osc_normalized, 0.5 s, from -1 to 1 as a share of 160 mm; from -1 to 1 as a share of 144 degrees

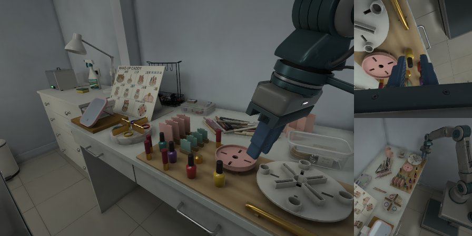R 477 -311 170, 1 28 -96, -95 31 8, 23. Base. Camera 177 -368 349, 72 59 -37, 61 -79 -7

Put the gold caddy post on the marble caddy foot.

[0.008, -0.208, -0.459, 0.022, -0.032, 0.094, 0.58, 0.000, 0.000, 0.000]
